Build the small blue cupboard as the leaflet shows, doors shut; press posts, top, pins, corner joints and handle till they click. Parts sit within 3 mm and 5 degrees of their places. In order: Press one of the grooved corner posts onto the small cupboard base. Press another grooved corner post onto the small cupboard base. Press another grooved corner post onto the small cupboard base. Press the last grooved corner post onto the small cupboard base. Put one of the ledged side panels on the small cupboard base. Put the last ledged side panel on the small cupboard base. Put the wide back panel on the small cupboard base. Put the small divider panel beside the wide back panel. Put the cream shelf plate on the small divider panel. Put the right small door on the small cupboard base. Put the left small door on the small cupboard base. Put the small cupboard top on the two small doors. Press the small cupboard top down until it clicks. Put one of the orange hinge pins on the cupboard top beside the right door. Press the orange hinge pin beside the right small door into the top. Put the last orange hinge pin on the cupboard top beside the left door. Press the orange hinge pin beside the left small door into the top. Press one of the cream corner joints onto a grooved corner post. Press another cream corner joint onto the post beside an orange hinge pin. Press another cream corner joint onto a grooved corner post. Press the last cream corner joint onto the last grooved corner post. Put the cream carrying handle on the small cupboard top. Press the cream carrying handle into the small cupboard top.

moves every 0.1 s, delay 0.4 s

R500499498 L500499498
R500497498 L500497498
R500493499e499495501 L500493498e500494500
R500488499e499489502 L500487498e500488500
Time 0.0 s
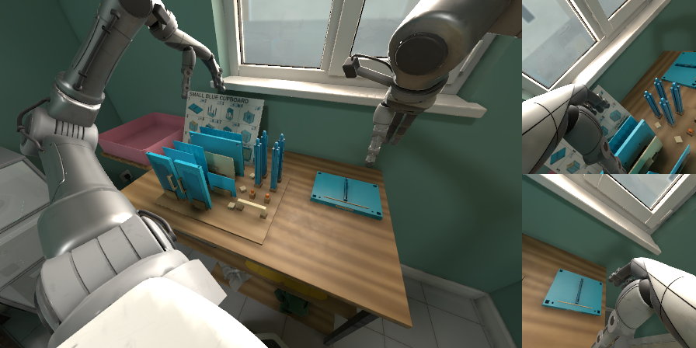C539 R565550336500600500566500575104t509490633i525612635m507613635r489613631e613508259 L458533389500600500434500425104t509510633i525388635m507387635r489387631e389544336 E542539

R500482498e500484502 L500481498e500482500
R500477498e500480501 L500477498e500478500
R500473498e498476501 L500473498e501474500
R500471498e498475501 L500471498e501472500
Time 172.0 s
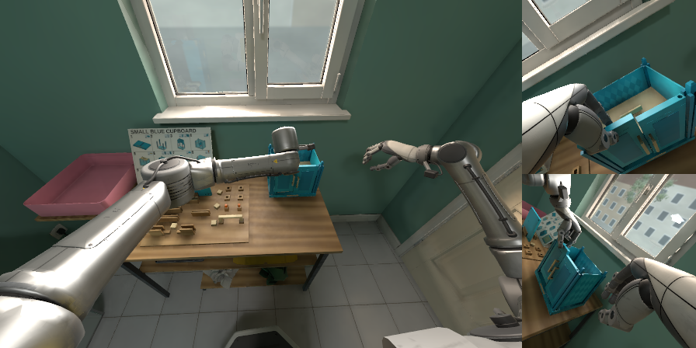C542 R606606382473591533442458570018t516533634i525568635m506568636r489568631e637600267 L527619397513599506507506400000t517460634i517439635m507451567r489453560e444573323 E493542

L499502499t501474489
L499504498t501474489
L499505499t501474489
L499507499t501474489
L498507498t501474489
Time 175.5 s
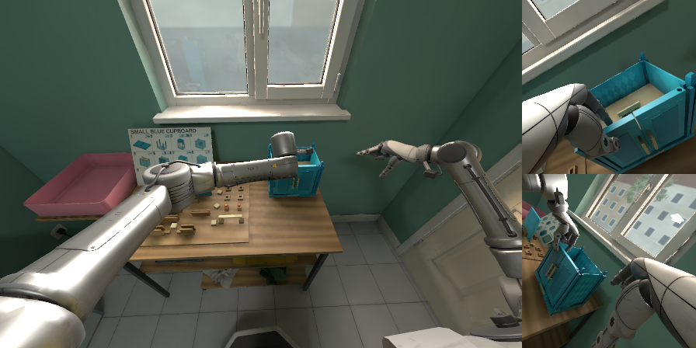C542 R606606382473591532443458570070t509491633i517609635m506547581r489543572e637600267 L527623397514599506506505400012t515470635i516429636m507453580r489457571e443576322 E493542

R443495505494505505500t502510500i500490500 L445482499499501495500
R443497505495505504500t502511500i500490500 L442488499499500496500
R443498504495504504500t502510500i500490500 L442491498499500496500e449499488
R443498504495503504500t501509500i500489500 L442495497499501497500e451498486
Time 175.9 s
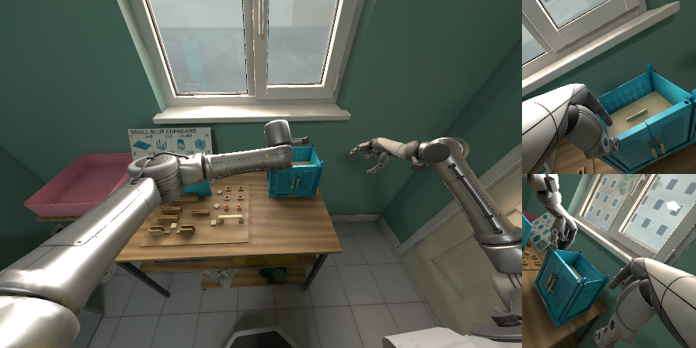C542 R594604383468591525451461578050t511505634i516597636m506547581r489543571e635600271 L521612397518598507506506400012t515469635i516429636m507453580r489457571e435571324 E493542

R443499505496503504500t501507500i500489499 L442497498499501497500e453499483
R444500505496504504500t501507500i500494499 L441499498499500497500e455501480
R443501505496504504500t501508500i500495500 L440500498499500497500e456499478
R443502504496503503500t501502500 L441501498500500497500
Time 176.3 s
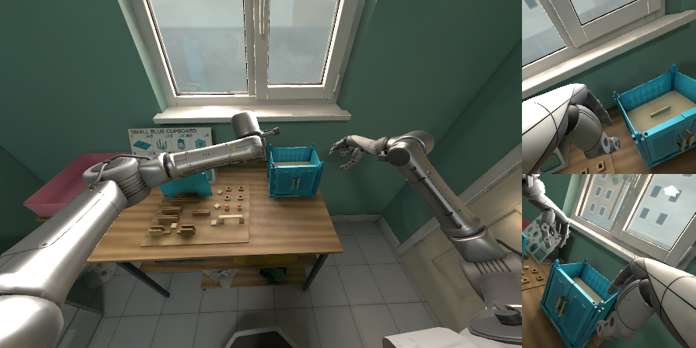C542 R572603386464591519458466584030t513518634i516583636m506547581r489543571e629604281 L499606397524597506506505400012t515469635i516429636m507453580r489457571e414571320 E493542

R444503504496503503500t501503500i500496500 L443502498500500497500
R444504505496503503500t500503499i500496499m500500499e457514524 L443503498499500497500
R444505505496503503500t501512497i501488497m500500497r500500497 L442504498499500497500
R444505504497503503500t500501500i499500500m500501500r501500500 L442505498
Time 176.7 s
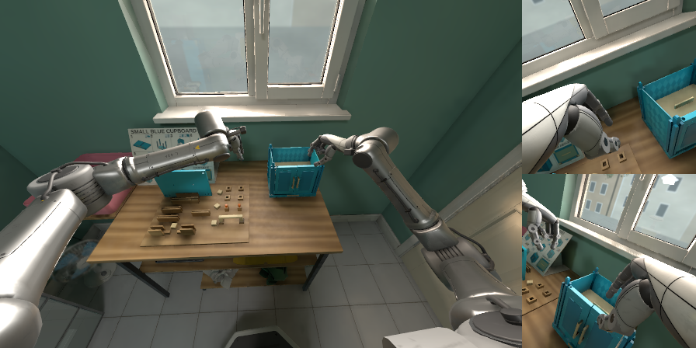C542 R549604388460590515465469588016t515528634i517574635m506547581r489543571e617610292 L476605396528596505506504400012t515469635i516429636m507453580r489457571e394570311 E493542

R444506504497503503500t500503500i500497500m500501500r501500500 L442506498500500498500
R444507504496503503500t499495502i499505502m500500502r500500502 L443506498500501497500e475493476
R445509505496503503500 L443507498500500497500e478492478
R445510505496503504500 L443508498500500497500
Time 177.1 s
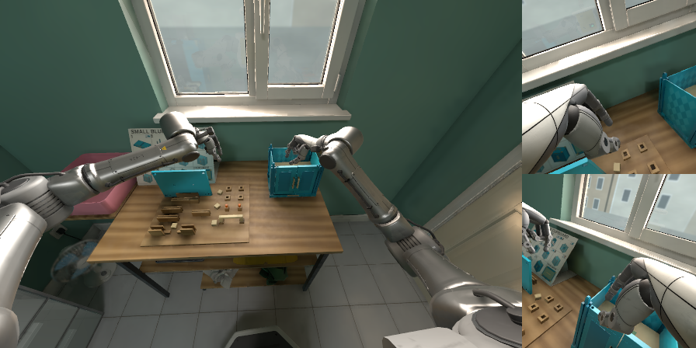C542 R526605390457589511470474592007t516534633i517567634m506547579r489544570e600615301 L453607396532595505506503400012t515469635i516429636m507453580r489457571e379570301 E493542

R446511505496504504500 L444509498
R447512504496504504500 L445510498499500498500
R447513504496504503500 L446510498499500497500
R447515505496504504500e461496507 L445511498500500497500
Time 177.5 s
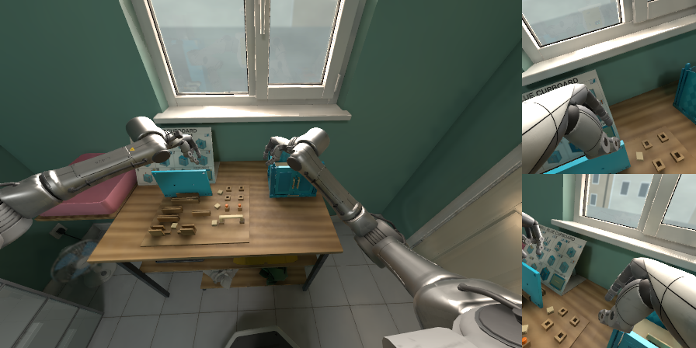C542 R503609392453588508474478594009t516532634i516569636m507547580r490543571e583618308 L430610395536593504505503400012t515469635i516429636m507453580r489457571e368568290 E493542

R448516505496504504500e474488513 L445513498500500497500
R450518505495504504500e483481518 L446514498500500497500
R451520505494505505500e483478519 L447515498500500497500
R452522505493506507500e479478517 L448517498499500496500
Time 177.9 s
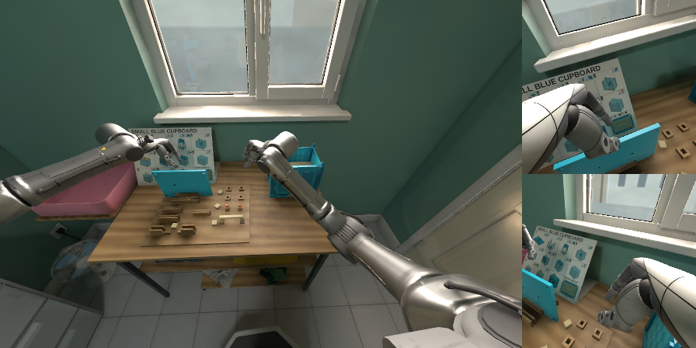C542 R480614394449586504480484597011t515531634i516569636m507547581r489544572e564619311 L407614395539592503505501400012t515469635i516429636m507453580r489457571e362566282 E493542

R459526504493507507500e475486509 L457524499499500496500
R470532503493506507500e474497499 L472534499499500496500
R482533501494505505500 L488537498500500497500
R491530500497503503500 L500530498
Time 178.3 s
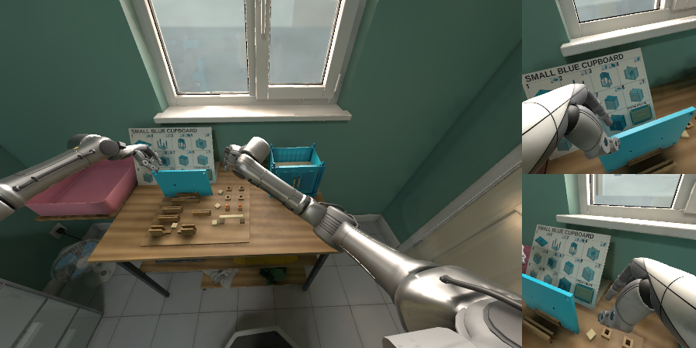C542 R458621396445583501486490599011t515531634i516569636m507547581r489544572e555612317 L385620394544590503505501400012t515469635i516429636m507453580r489457571e361567279 E493542

R497522499 L505520498500500500500
R499513499 L506512499
R501506499 L503506499
R501502499
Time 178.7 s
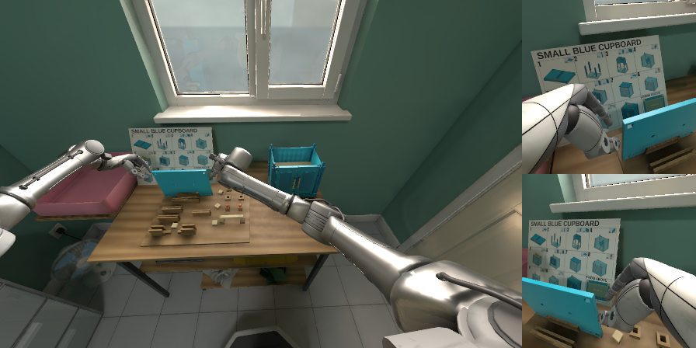C542 R444634397438579497494500600011t515531634i516569636m507547581r489544572e546610318 L372633394550587502505500400012t515469635i516429636m507453580r489457571e366574283 E493542

R501500499
hold
hold
hold
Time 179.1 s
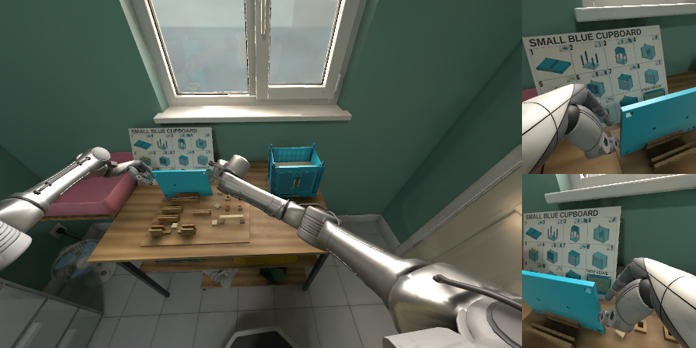C542 R442640398437578497496500600011t515531634i516569636m507547581r489544572e543612316 L373640394550586502504500400012t515469635i516429636m507453580r489457571e368578284 E493542

L502498499
R502499499 L504497499
R503499499
hold
L502498498
hold
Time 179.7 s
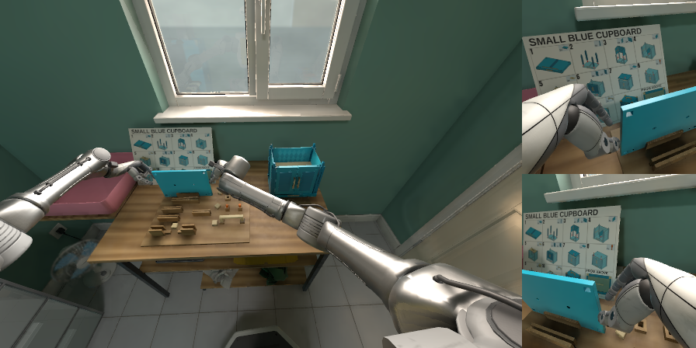C542 R442641398437578497496500600011t515531634i516569636m507547581r489544572e543612315 L373640394550586502505500400012t515469635i516429636m507453580r489457571e368578284 E493542

hold
R499500499 L503500499
R496502499 L506503500
R493505499 L509506501
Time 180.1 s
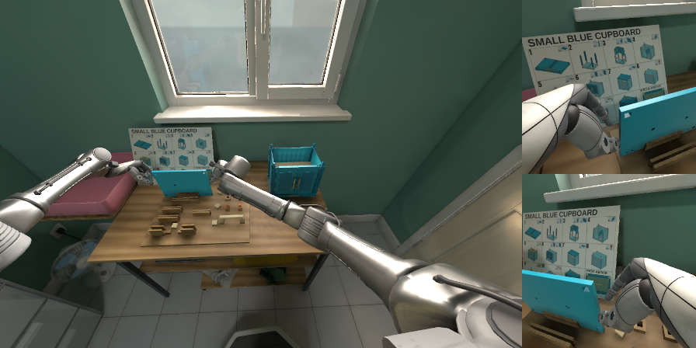C542 R443641398437578497496500600011t515531634i516569636m507547581r489544572e543612315 L373640394550586502505500400012t515469635i516429636m507453580r489457571e367578284 E493542

R491508499 L512509500
R491509499 L512509499
R493507498t500502500i500498500 L510507499t500499500i500502500
R496504498t501505500i501494500 L507504499t501495500i501505500
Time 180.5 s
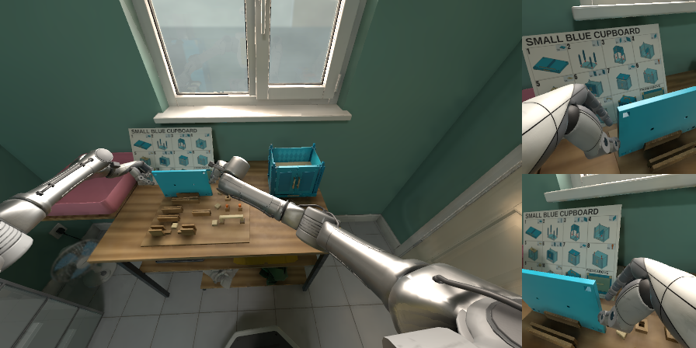C542 R441642398437578497496500600011t515531634i516569636m507547581r489544572e542612315 L375641395550586502505500400012t515469635i516429636m507453580r489457571e368579284 E493542

R499502499t501506500i501493500 L505502498t501494500i501506500
Rt501505500i501493500 Lt501494500i500506500
R500499499t501505500i501493500 Lt501495500i500506500
Rt500500499i501493500 Lt501495500i501506500
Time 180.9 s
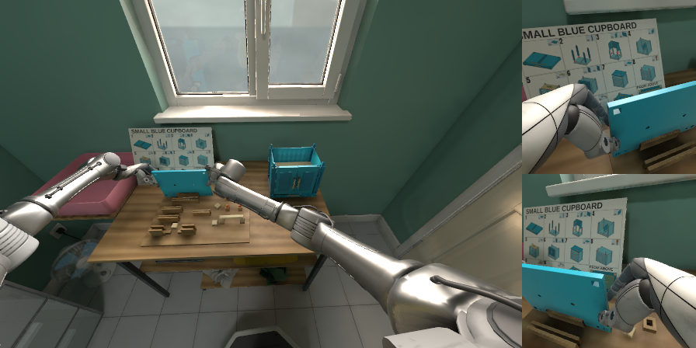C542 R438645397437578497496500600009t515532634i516568636m507547581r489544572e538612314 L378645395550586502505500400011t515469635i516430636m507453580r489457571e369581284 E493542

Rt501506498i501492497m500500499r500500499 Lt500500499i501507500
Rt502516495i503484493m500500497r500500497 L502499499t500497499i500503499
Rt503527490i504479489m500500496 Lt502486495i502511495m500500498r500500498
Rt503528489i504477488r500500497 Lt503476491i504519491m500500496r500500497
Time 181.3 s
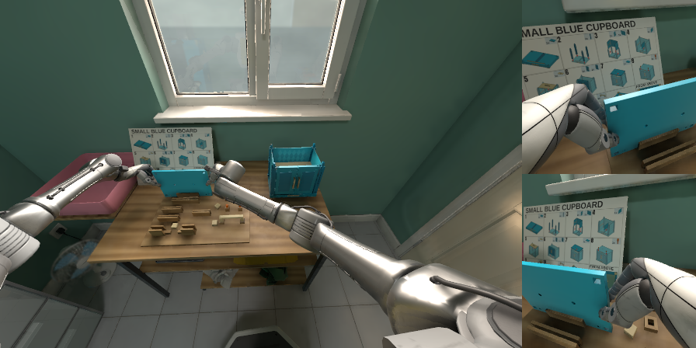C542 R437646398437578497496500600000t516537635i518561637m507547581r489544572e537612314 L379646395550587502505500400001t516463635i517438636m507453580r489457571e369581284 E493542

Rt503527489i504475488m500500497r500500497 Lt503472489i504524488r500500497
Rt503526490i505474488m500500497r500500497 L502497499t503474490i502525488m500500497r500500497
R501497499t503526490m500500497r500500497 Lt503474490m500500497r500500497
Rt503526490m500500497r500500497 Lt503474489m500500497r500500497
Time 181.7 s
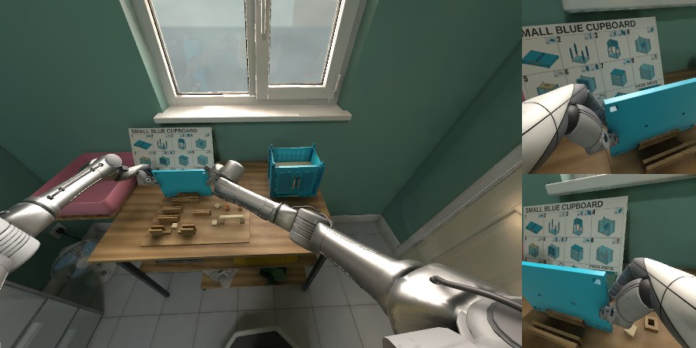C542 R437646398437578497496500600000t517539634i517559636m507547577r489544569e537612314 L379646395550586502505500400000t517462634i518441636m507453579r489457570e369581284 E493542

Rt503526490m500500497r500501497 Lt504474489i504524489m500500497r500499497
Rt503526490m500500497r500501497 Lt504473489m500500497r500499497
Rt503526490m500500497 Lt504474490m500500497r500499497
R501497499t503526490m500501497r500501498 L502497499t504474490m500500497r500499497
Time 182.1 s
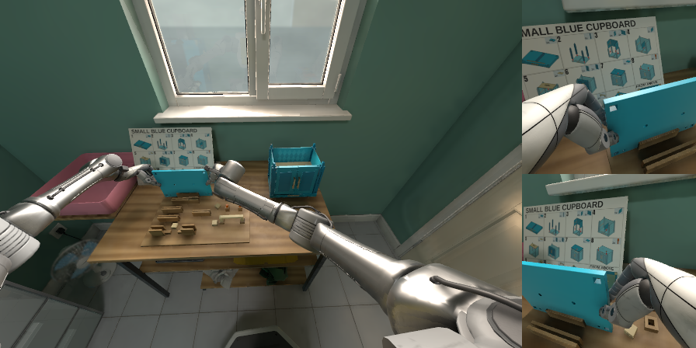C542 R437646398437578497496500600000t517539634i518559636m507547573r489544565e537612314 L379646395550587502505500400000t517461634i518441635m507453575r489457566e369581284 E493542

R501492499t503526489 L502492499t504474489m500499497
R501484499t503526489r499502499 L502484499t504473489r500499499
R501472498t503526489 L502471498t504474489m500499498r500498499e494485501
R504462497500500501500t502525490 L504461497t504474489e491480498
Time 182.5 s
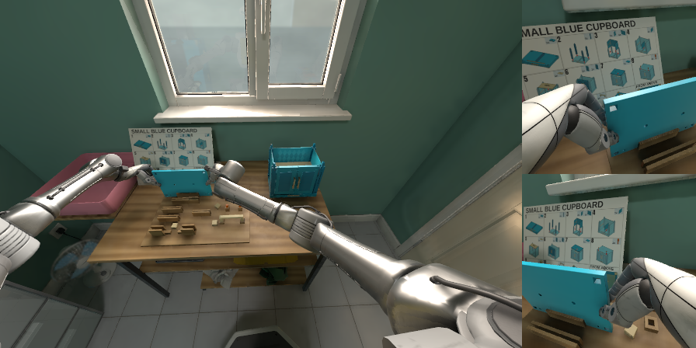C542 R437646398437578497496500600000t517539634i518559636m507547570r489545561e537612314 L379646395550586502505500400000t517461634i518441635m507453571r489455562e369581284 E493542

R515457494500500502500t502525490e518493511 L515456495500500498500t504474489e489480494
R528459492499500504500t502525490i505473487e535492514 L527459492499500496500t504474489e490483493
R538464492495500507500t502525489e546491515 L536464491496500492500t504474489e495487498
R542470494490499509500t502525489 L539470493491499488500t504474489e501489505
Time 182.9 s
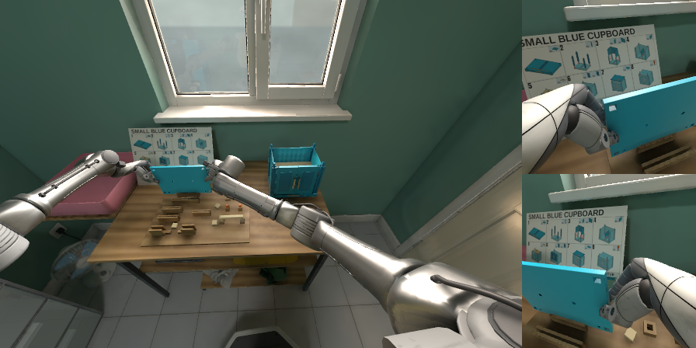C542 R437638397437578498496500600000t517540634i518559636m507548568r489547560e538611315 L379638395550587502505500400000t517461634i518441636m507452568r489453560e367578283 E493542

R540477496486499509500t502525490 L536477495488499486500t504474489
R535481499484500509500t502525490 L531481497486498486500t504475490
R530483501484501509500t502525490 L527484499486497486500
R528485501484501509500t502525490 L524486499485497487500
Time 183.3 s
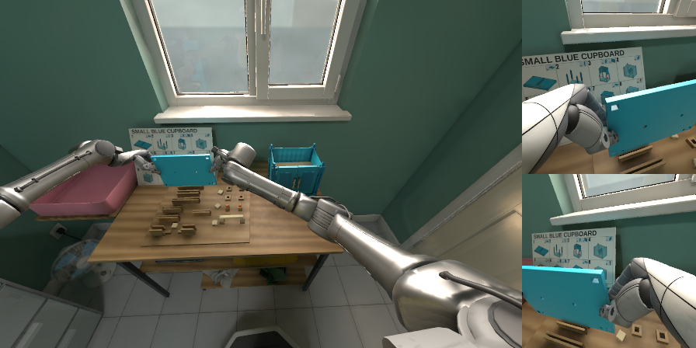C542 R448623395432573495497503600000t517539634i518559636m507548568r488547560e551609320 L390623393557582500505496400000t517460634i518441636m507451568r489453560e362570279 E493542

R525486501483501508500t502525490 L523487499485497488500
R524488502483502508500t502525490 L522488500485496489500
R523489503483502507500t502525490 L520489501485495489500
R521490503483503507500t502525490 L519491500485495489500
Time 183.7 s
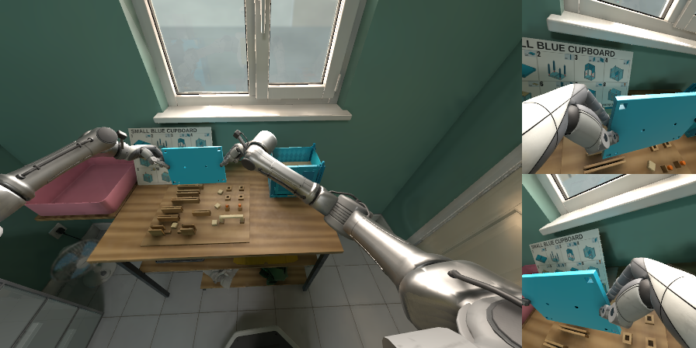C542 R461614395423561482496523597000t517539634i518559636m507548568r488547560e564607321 L402615391572568487506476403000t517460634i518441636m507451568r489453560e364567283 E493542

R520490503483503507500t502525490 L518492500485494490500
R520491503483504506500t502525490 L518492500484494491500
R520492503483504505500t502525490 L518492501484494491500
R519492503484504505500t502525490 L517492501484493491500
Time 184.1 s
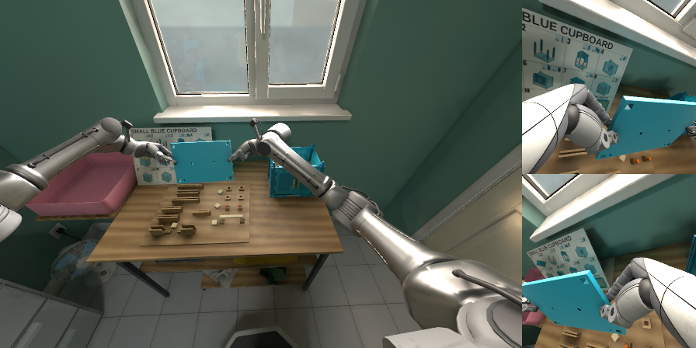C542 R470609395417547471495545589000t517539634i518559636m507548568r488547560e569604322 L411610391583552479506455411000t517460634i518441636m507451568r489453560e368566289 E493542

R519492504484505505500t502525490 L517493501484493491500
R518492504483505505500t502525490 L517493500484492492500e511496512
R519493504483505504500t502525490 L517492500485492493500
R518493503483506504500t502525490 L517492501484492493500
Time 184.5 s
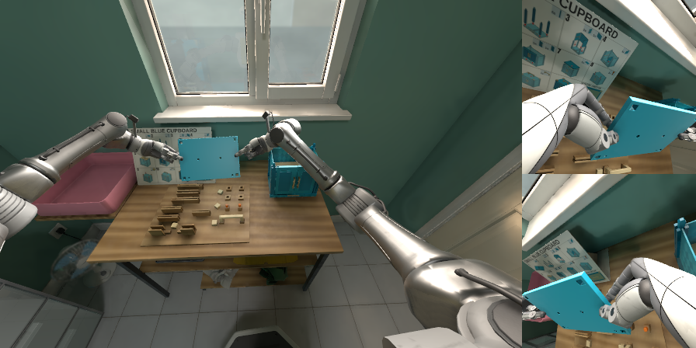C542 R477606397412533467495565576000t517539634i518559636m507548568r488547560e572602323 L418607392591535477505435424000t517460634i518440636m507451568r489453560e372566294 E493542

R519494503483506503500t502525490 L517493501484492493500
R519494504483506503500t502525490 L517492501484491494500
R519493505484506502500t502525490 L518492501484491495500
R519492505484506502500t502525490 L518492501484490495500
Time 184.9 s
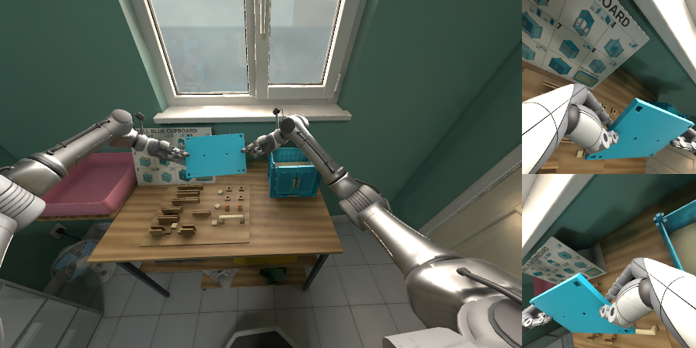C542 R484603399408519467496581559000t517539634i518559636m507548568r488547560e574600324 L425604393596519481505419441000t517460634i518440636m507451568r489453560e374564296 E493542

R520492505483507501500t502525490 L519492502484490495500
R521493505483507501500t502525490 L520491503484490496500
R523493506484507501500t502525490 L521491504484490497500
R523492507484507500500t502525490 L522491504485490497500
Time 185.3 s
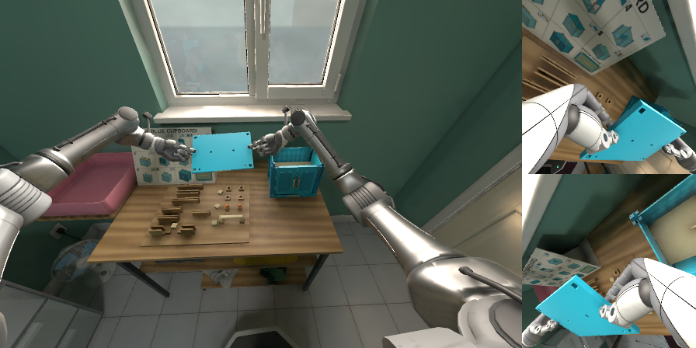C542 R491600401404508472497592538000t517539634i518559636m507548568r488547560e576598325 L432601395599508490503407462000t517460634i518440636m507451568r489453560e376563299 E493542

R521493507486507500500t502525490 L520492504487491497500e510492510
R518495506489506500500t502525490 L517493503489492498500
R513498503493504499500t502525490 L512496502492494499500
R509498502496503499500t502525490 L508498501496496500500
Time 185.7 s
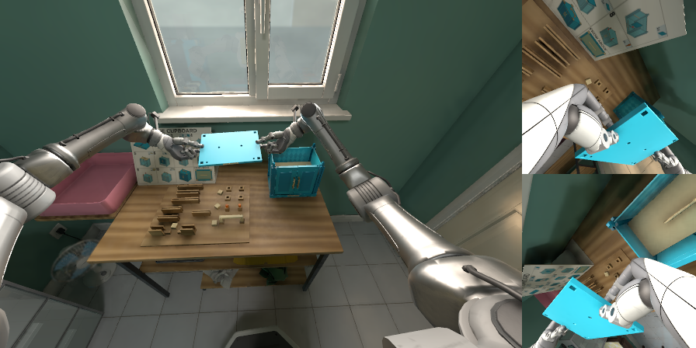C542 R499598404402501481498599516000t517539634i518559636m507548568r488547560e578594327 L440598397600501503502401485000t517460634i518440636m507451568r489453560e378561301 E493542

R506499501498502500500t502525490 L505500500498498500500
R504500500t502525490 L503501500
Rt502525490
Rt502525490
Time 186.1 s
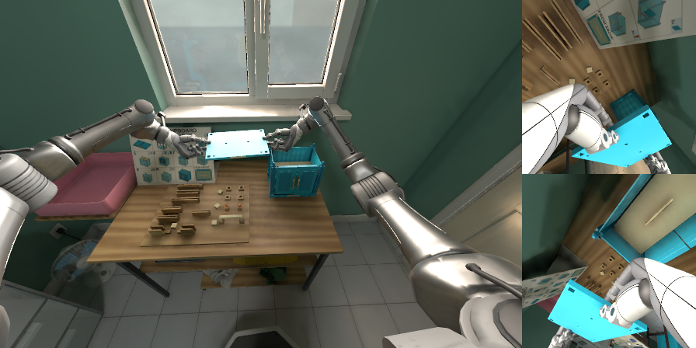C542 R505596407401500488500600501000t517539634i518559636m507548568r488547560e580590328 L446596399599500513500400499000t517460634i518440636m507451568r489453560e380558303 E493542

Rt502525490
R501499498t502525490
Rt502525490 B500499500
Rt502525490 B502491497
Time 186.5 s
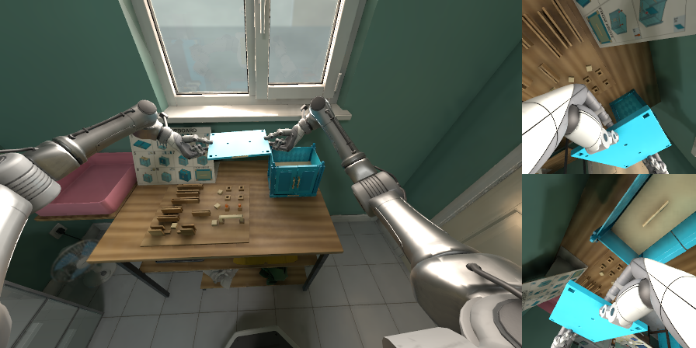C542 R506596408401500489500600500000t517539634i518559636m507548568r488547560e581590328 L448597400599500514500400500000t517460634i518440636m507451568r489453560e381558304 E493542

Rt501525490 B504478493
Rt501525490 B507463489
Rt501525490 B508451486
Rt501525490 B510442483
Rt501525490 B511439482
Rt501525490 B511440482
